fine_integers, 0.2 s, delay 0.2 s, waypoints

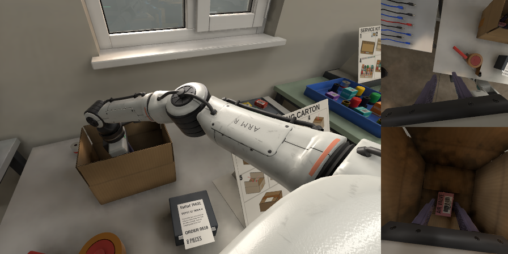R 598 -141 36, -5 -17 -98, -95 30 -1, 60. L 389 280 337, 0 0 -100, 2 -100 0, 49. Base. Head -38 40. Camera 137 -52 582, 60 -47 -65, -61 -79 0
59806,-14145,3603,17706,-24160,1674,6049,38899,27965,33676,31405,283,32,4884,0,0,0,-6590,7015

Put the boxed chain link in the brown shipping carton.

59826,-14185,10341,17586,-24291,1594,6049,38891,27962,33681,31384,282,117,4884,3,1,3,-6584,7015
